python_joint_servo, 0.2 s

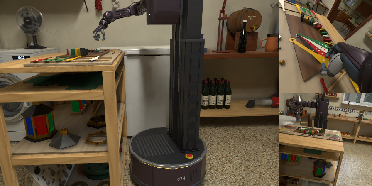R joints 97 93 -111 116 97 -42 -7, 392 -320 922, -8 15 -99, 90 43 0, 12, tips 14 21 91, 15 54 92, 5 37 58, -8 34 52, -18 33 47. Torso joints 653. Base. Camera 419 1175 944, -19 -94 -27, -98 20 -2
arm.servo_j([1.695, 1.631, -1.936, 2.024, 1.697, -0.729, -0.115])
arm.gripper.move(0.012)
arm.move_thumb(0.014, 0.021, 0.091)
arm.move_index(0.015, 0.054, 0.092)
arm.move_middle(0.005, 0.037, 0.058)
arm.move_ring(-0.008, 0.034, 0.052)
arm.move_little(-0.018, 0.033, 0.047)
torso.move(0.653)
base.move(0.000, 0.000, 0.000)

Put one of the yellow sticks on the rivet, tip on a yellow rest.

arm.servo_j([1.664, 1.374, -1.918, 1.898, 1.842, -0.719, -0.283])
arm.gripper.move(0.009)
arm.move_thumb(0.013, 0.022, 0.090)
arm.move_index(0.015, 0.051, 0.091)
arm.move_ring(-0.008, 0.035, 0.051)
arm.move_little(-0.018, 0.034, 0.047)
